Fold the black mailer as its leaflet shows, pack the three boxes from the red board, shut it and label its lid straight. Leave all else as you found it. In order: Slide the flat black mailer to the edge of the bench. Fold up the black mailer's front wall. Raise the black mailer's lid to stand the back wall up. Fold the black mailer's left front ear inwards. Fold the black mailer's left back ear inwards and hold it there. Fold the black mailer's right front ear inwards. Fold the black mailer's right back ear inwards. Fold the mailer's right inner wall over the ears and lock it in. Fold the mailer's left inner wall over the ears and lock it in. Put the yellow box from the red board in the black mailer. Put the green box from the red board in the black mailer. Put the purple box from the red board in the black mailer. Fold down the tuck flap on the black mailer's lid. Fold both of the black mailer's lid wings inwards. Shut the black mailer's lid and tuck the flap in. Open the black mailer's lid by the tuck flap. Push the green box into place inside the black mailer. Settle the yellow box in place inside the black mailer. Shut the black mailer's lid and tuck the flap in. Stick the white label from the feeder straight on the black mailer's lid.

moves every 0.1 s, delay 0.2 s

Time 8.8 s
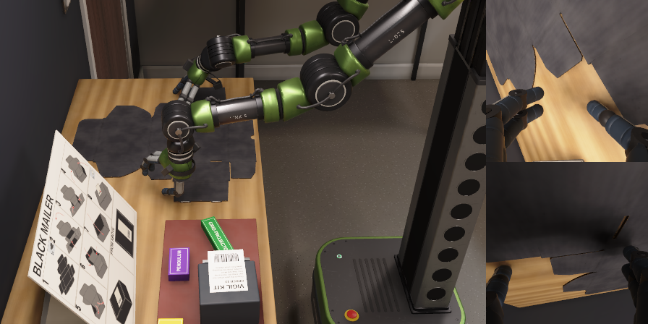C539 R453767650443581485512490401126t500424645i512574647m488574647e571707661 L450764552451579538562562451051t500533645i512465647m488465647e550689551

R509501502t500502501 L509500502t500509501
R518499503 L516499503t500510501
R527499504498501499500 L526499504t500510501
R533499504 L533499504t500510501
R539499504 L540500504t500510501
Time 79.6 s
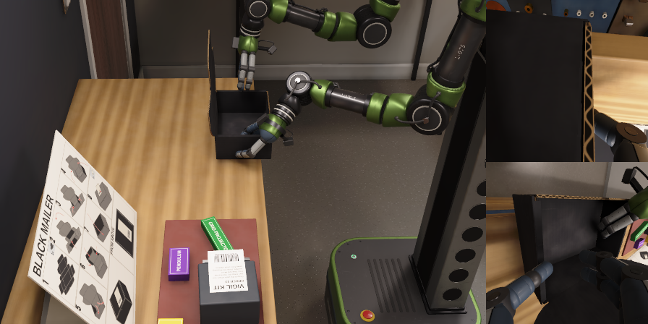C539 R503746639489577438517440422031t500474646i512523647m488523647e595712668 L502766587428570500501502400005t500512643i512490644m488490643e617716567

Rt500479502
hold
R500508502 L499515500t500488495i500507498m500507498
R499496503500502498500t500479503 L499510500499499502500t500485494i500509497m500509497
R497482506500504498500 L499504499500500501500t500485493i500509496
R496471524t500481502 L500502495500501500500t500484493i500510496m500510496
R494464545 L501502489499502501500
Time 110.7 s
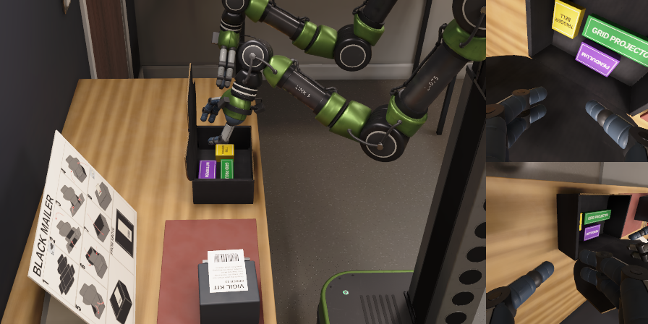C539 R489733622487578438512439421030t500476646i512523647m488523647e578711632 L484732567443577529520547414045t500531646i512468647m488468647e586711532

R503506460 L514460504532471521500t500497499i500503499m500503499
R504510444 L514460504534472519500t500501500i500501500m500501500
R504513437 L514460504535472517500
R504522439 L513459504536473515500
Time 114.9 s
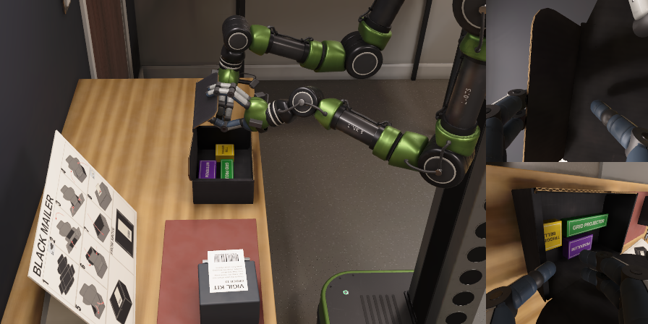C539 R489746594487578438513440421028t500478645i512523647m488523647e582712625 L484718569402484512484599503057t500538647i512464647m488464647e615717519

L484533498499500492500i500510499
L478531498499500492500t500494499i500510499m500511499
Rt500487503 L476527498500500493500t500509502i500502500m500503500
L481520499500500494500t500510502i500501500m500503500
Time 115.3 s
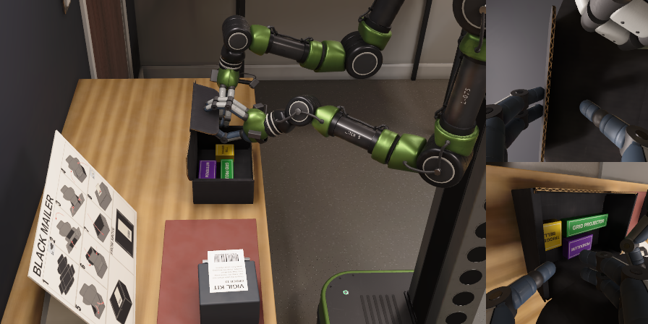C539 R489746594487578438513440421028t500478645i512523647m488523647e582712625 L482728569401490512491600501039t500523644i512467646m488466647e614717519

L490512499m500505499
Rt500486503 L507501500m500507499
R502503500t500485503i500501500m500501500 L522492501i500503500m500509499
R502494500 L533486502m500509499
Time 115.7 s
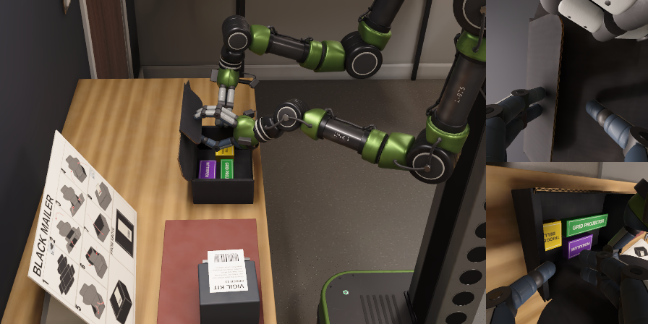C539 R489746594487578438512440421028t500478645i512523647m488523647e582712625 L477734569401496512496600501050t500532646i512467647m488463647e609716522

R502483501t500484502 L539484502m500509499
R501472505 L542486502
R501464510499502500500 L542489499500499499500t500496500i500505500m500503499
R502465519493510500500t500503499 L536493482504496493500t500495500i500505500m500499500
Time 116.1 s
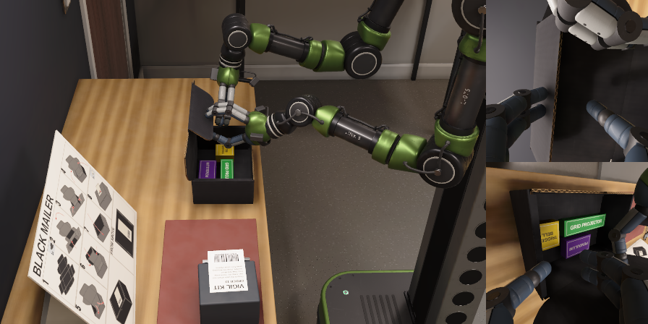C539 R489744594487578438512440421038t500468647i512524647m488524647e582712625 L486731569401497513497600501046t500532646i512469647m488469647e615717519

R505471526485520499500t500510499 L527495463508492485500t500495500i500505500m500498500
R506479531478530497500t500511499 L517495445515489476500t500499500i500501500m500502500
R505484531474535496500t500507499 L509494437520488470500t500496499i500503499m500506499
R503487530472538494500t500504499 L501492433526491469500t500498500i500502500m500503500
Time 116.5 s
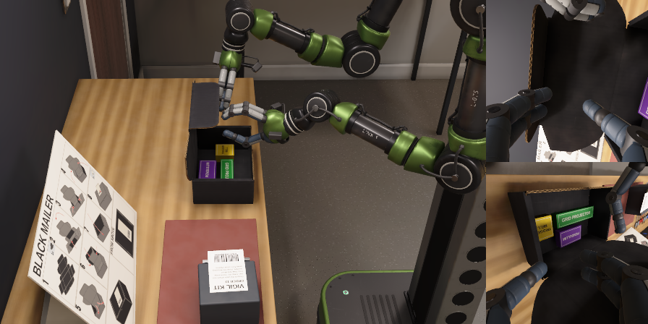C539 R490734599480573434503433425037t500469647i512524647m488524647e582712626 L495729563400505508505600505039t500527646i512474647m488469646e623716514

R501488529471539492500 L494490432531495470500i500501500m500504500
R498488528470540490500 L486488431535500475500t500499500i500501500m500501500
R495487527470539488500 L480486430538505480500t500494498i500504499m500504499
R492488525469539487500 L472486432539509488500t500499500i500501500m500500501
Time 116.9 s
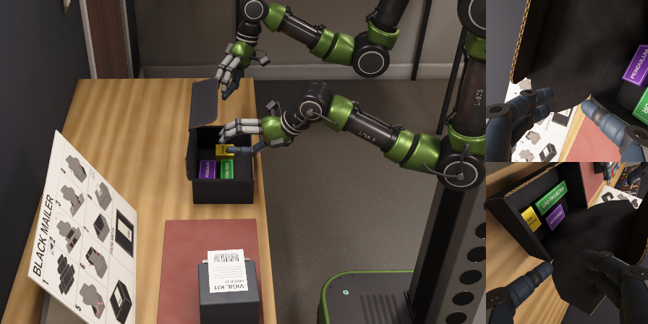C539 R490730608456554428475416452032t500475646i512524647m488524647e590714630 L495728543407536504536588531034t500525645i512476646m488473646e623717516

R490488523469538485500 L465485436539512496500t500501501i500499501m500502501
R487489521469537483500 L454487452534511502500t500503501i500498501
R485489519469535482500 L447490470526509505500
R481490514469534480500 L457493486516506505500
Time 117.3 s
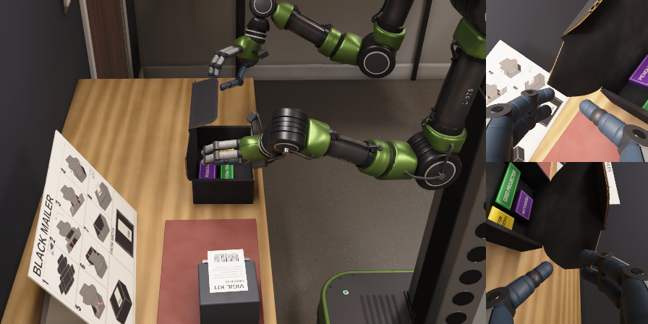C539 R487726616433539436453412496032t500475645i512524647m488524647e596715632 L485725524415544528552564557031t500524645i512477647m488475647e607716516

R477492508469533479500 L473496495
R470495500471529480500
R467497494474524482500 L498498500
R473498493482516488500
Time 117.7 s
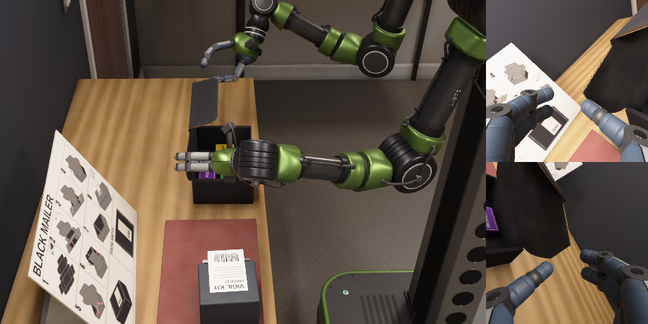C539 R479723620419534453444431546032t500475645i512524647m488524647e595715633 L472723519416534541554555564032t500525645i512476647m488476647e591713510

R484499495489509493500
R493499497
hold
hold
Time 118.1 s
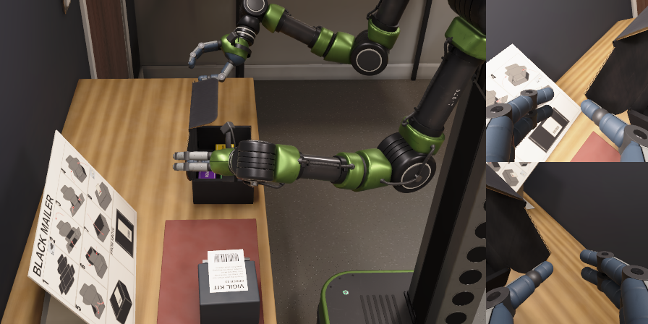C539 R472723619416535458445446564032t500475645i512524647m488524647e591714634 L472723519416534541554555564032t500525645i512476647m488476647e590713510

R502499500500500500500
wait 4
L501500501
hold
hold
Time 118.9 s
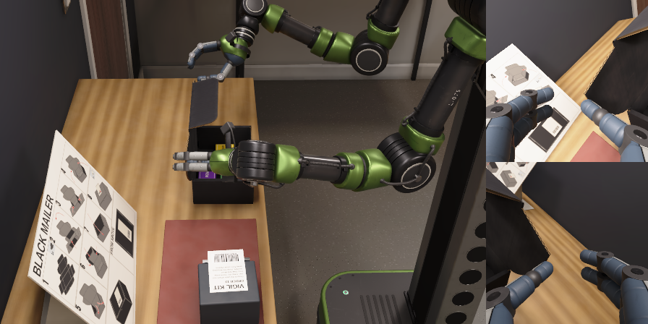C539 R472723619416535459445447565032t500475645i512524647m488524647e591714634 L472723519416534541554555564032t500525645i512476647m488476647e591713510

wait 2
R501506490500493495500 L501506511500508496500
R502512480501486491500 L501512522500515492500
R501517471501481487500 L500517530500521488500
R500519469501481485500i500499500 L499518532500521486500i500501500m500501500
R501517471500486488500t500506499i500495499m500495499 L500517529500515489500t500495499i500505499m500505499
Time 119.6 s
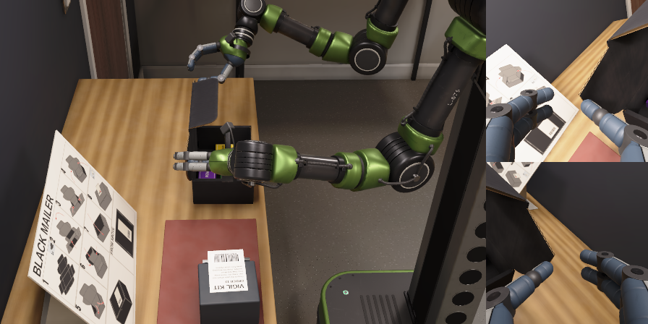C539 R473724617419538455441448562032t500475645i512524647m488524647e589714634 L473724522419536546558553561032t500525645i512476647m488476647e589712510

R502514476t500503500i500496500m500497500 L502514524500509493500t500497500i500504500m500504500
R504509484500496497500t500504500i500495500m500495500 L503509516t500496500i500505500m500505500
Rt500504500i500496500m500496500 Lt500496500i500505500m500505500
Rt500504500i500495500m500495500 Lt500496500i500505500m500505500
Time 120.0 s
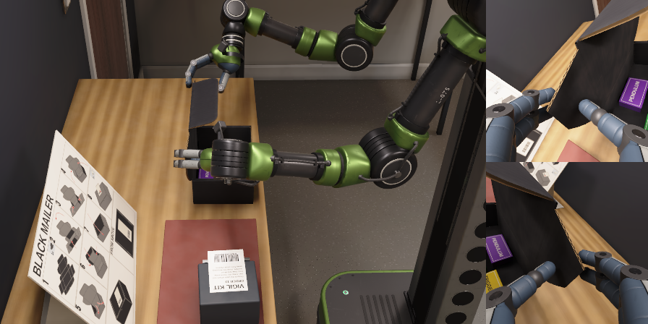C539 R472730608434548442425457551025t500478645i512521646m488521646e580711634 L472730531433546559574545549026t500522645i512479646m488479646e580709509

R501500499t500504500i500495500m500495500 Lt500496500i500505500m500505500
Rt500504500i500495500m500496500 Lt500496500i500505500m500505500
Rt500504500i500495500m500495500 Lt500496500i500505500m500505500
Rt500504500i500495500m500495500 L501499500t500496500i500505500m500505500
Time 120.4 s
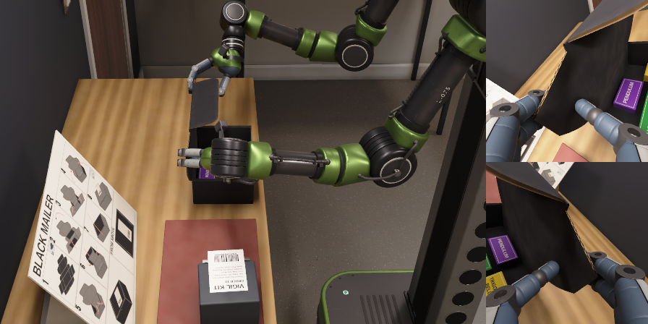C539 R473731606435548442424458550016t500482645i512516647m488516646e580711634 L473731533434546560575545548016t500518645i512485647m488485647e580709510

Rt500504500i500495500m500495500 Lt500501500i500501500m500505500
Rt500504500i500500499m500495500 Lm500505500
Rt500499500m500495500 Lm500506500
Rt500501499i500498499m500499499 Lt500489496i500508497m500506497
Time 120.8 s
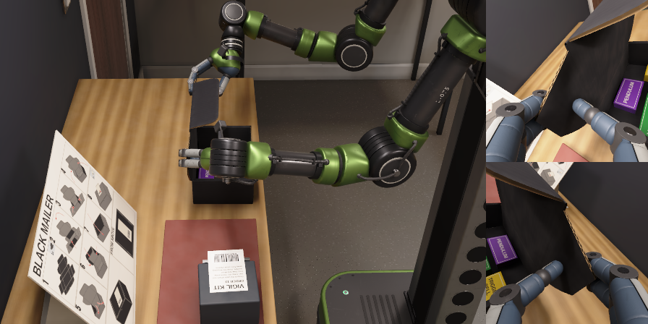C539 R472731606435548441424458550007t500487645i512511647m488511647e580711634 L473731533435546560575545548009t500516646i512488647m488490647e580709510

Rt500511495i500490497m500493496 Lt500480491i500515493m500512493
Rt500521490i500483494m500486493 Lm500511493
Rt500525486i500481491m500481490 Lt500484493i500512495m500511494
Rt500523487m500482491 Lt500484493i500513495m500512494
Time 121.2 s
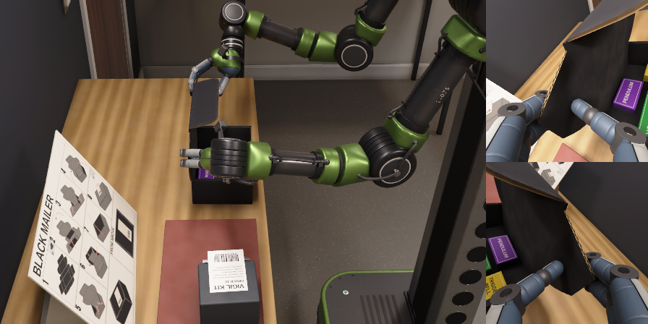C539 R473731605435548441424458549002t500489644i512509646m488508646e580711634 L473731534435546560576545548001t500512644i512493645m488495645e580709510

Rt500522488i500482491 L502499500500499500500t500482491i500514493m500514493
R502499501500502500500 L502499500500497500500t500480490i500516492m500516492
R503499501500505500500 L503499499500495500500t500479489m500516491
R504499501500508499500 L505499499500492499500i500516492
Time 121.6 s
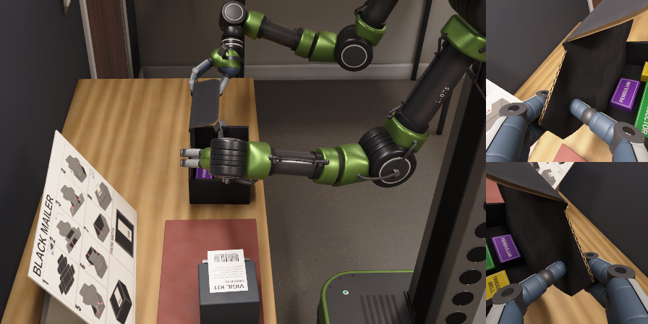C539 R473731605435548441424458549000t500491644i512507645m488507646e580711633 L473731534435546560575544548000t500511643i512493645m488496645e580709510

R507499500500512498500 L508499500500488497500
R510499499500517496500 L511499501500482496500
R513499498499522495500 L514499503501477495500
R515499497499526494500 L516499505501472494500
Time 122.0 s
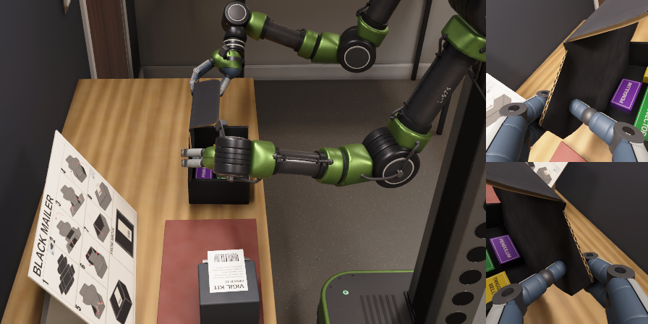C539 R473731605432549445427459554000t500491644i512507645m488507646e583712633 L474731534431547556573544553000t500511643i512494645m488496645e583711511

R517499495499529493500 L518499507502470492500
R517499493497530492500 L518499509503469491500
R516499491496529491500 L517499511505469491500
R516500490493529492500t500521489i500484492m500481490 L515500513508469492500
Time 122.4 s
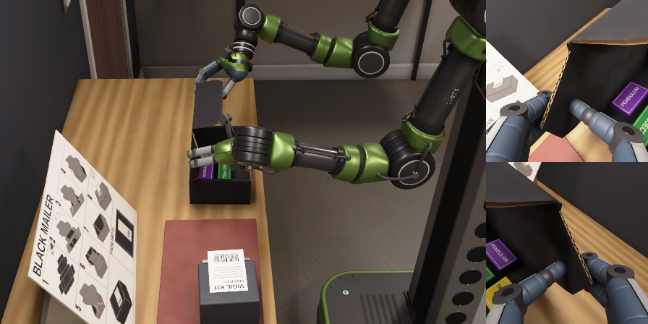C539 R476731605424553462439463570000t500491644i512506645m488508646e592715630 L477732534423551537560539570000t500511643i512495644m488495645e594714514

R515501488492528493500 L514500515510470493500
R514501487489527494500 L513501516512471494500
R514502486487526495500 L513501517514472495500t500481490m500518490
R512503485485526496500 L511502517516472497500
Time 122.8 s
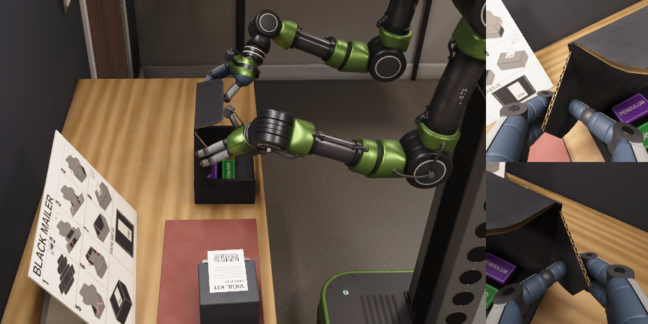C539 R481732602421558483461472588000t500492643i512506645m488507646e602716628 L482732537420558515537530588000t500510643i512494644m488495645e604716517

R511503485484526497500 L510503518517472499500
R508503485484525498500 L507503517517474500500
R507504486484522499500 L506503517517477501500m500516492
R509507489486517506500 L508507514514482507500
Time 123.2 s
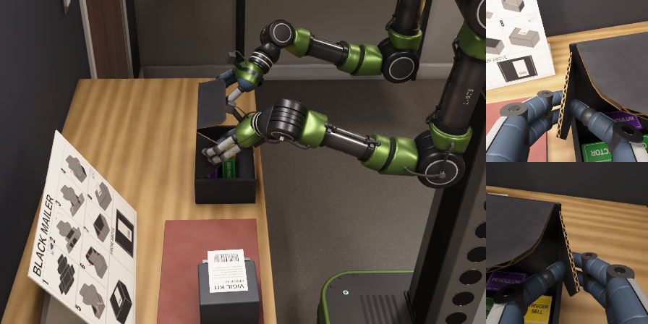C539 R484732599420560497486486598000t500492644i512506645m488506645e609717628 L485732541420560499510514598000t500510643i512495644m488496644e611717518

R512512492490512513500 L512511511509488514500
R516516496494507519500m500484492 L516516508504494519500
R517519498496503522500 L518519505501498522500
R516520500497500523500 L517521504499500522500
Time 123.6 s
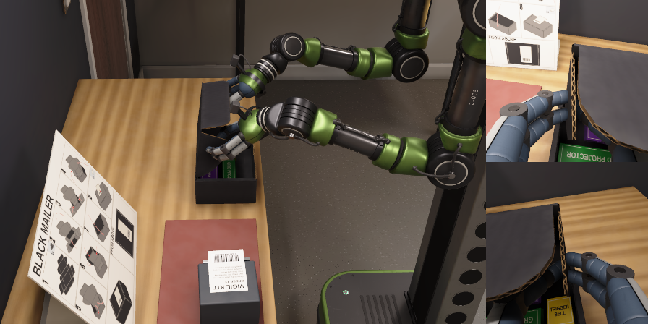C539 R486734595417555505507502600000t500491644i512505644m488505644e619717630 L487734545417555491487498599000t500510643i512495644m488497644e621717517

R515522501498499523500 L516522503499500522500m500514493
R513523502499499521500 L514524502498501521500
R512524503500499520500t500521488m500486493 L513525500498502520500
R510525503501498519500 L511526499497502519500
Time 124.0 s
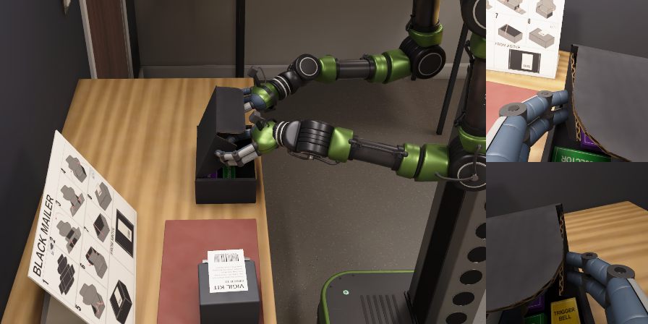C539 R491737594407537504507506600000t500491644i512506644m488505644e626716632 L492737545408537490487494599000t500510643i512495643m488497644e629716515

R508525503501498519500 L509526499496502519500
R505520503501499516500 L506522498497501515500
R502513503501500511500 L502515498498501510500
hold
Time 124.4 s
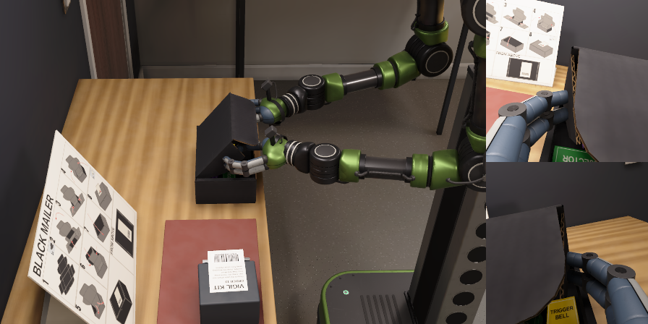C539 R494743595401517503504507600000t500491644i512506644m488505644e630715634 L495743545402516492490492599000t500510643i512495643m488497644e633715514

hold
L499504501499500500500
Lt500480489i500513495
hold
